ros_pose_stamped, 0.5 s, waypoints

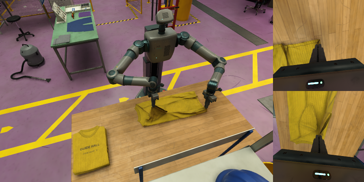R 597 -268 185, 15 0 -99, 99 0 15, 3. L 692 236 72, 17 0 -98, 98 0 17, 3. Base. Camera 1290 -580 1248, -64 15 -75, 28 96 -4
right_pose: {position: {x: 0.5971, y: -0.2682, z: 0.1852}, orientation: {x: 0.703, y: 0.707, z: 0.055, w: 0.054}}
right_gripper: {position: 0.0027}
left_pose: {position: {x: 0.6922, y: 0.2362, z: 0.0718}, orientation: {x: 0.703, y: 0.706, z: 0.063, w: 0.060}}
left_gripper: {position: 0.0029}
base: {forward: 0.0000, left: 0.0000, turn_left: 0.000}

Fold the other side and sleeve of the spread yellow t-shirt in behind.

right_pose: {position: {x: 0.5542, y: -0.2644, z: 0.1584}, orientation: {x: 0.700, y: 0.702, z: 0.095, w: 0.092}}
right_gripper: {position: 0.0047}
left_pose: {position: {x: 0.6720, y: 0.2379, z: 0.0642}, orientation: {x: 0.695, y: 0.699, z: 0.119, w: 0.118}}
left_gripper: {position: 0.0051}
base: {forward: -0.0002, left: 0.0000, turn_left: 0.000}
